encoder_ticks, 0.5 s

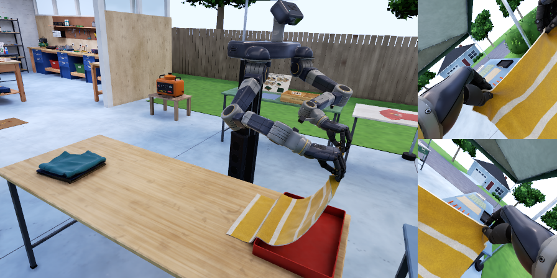R joints 66 59 -60 56 106 -52 -67, 634 -432 1202, 47 23 -86, 77 38 52, 0, tips 19 50 121, 20 60 125, 4 44 124, -12 47 122, -28 49 109. L joints -15 70 -92 73 2 -82 95, 546 -176 1196, 52 -4 -86, -85 8 -52, 0, tips 14 -40 124, 22 -50 125, 3 -49 126, -13 -47 122, -28 -49 109. Torso joints 835. Base. Camera 914 -1288 1627, -68 63 -37, 67 74 4
2794,2714,1369,2684,3254,1461,1291,0,19,50,121,20,60,125,4,44,124,-12,47,122,-28,49,109,1878,2840,998,2878,2070,1114,3134,0,14,-40,124,22,-50,125,3,-49,126,-13,-47,122,-28,-49,109,835,0,0,2048

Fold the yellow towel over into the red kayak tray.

2690,2734,1371,2552,3278,1496,1239,0,22,80,100,20,36,114,5,35,118,-12,47,122,-28,49,109,1884,2815,1006,2777,2073,1206,3135,0,22,-84,97,17,-23,111,6,-35,117,-13,-48,122,-28,-49,109,836,0,0,2048
